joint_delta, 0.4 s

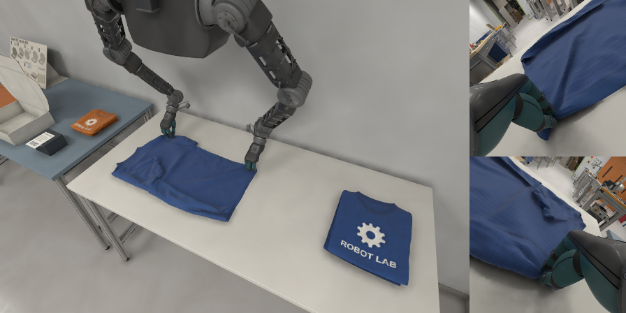R joints -22 34 -98 63 -71 -70 151, -131 -249 819, -1 1 -100, 100 -2 -1, 0, tips 16 39 125, 21 53 126, 3 47 126, -13 46 122. L joints -25 36 -90 64 -76 -65 148, -108 252 817, 1 -1 -100, -100 0 -1, 0, tips 17 -39 125, 22 -54 126, 8 -50 125, -12 -47 122. Torso joints 686. Base. Camera 725 602 1745, -64 -34 -69, -46 89 0

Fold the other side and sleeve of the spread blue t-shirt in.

R521568496624546521434501t504540478i498476488m502488493r500500500 L504557514606554536427500t504459477i498523488m497510494r500500500
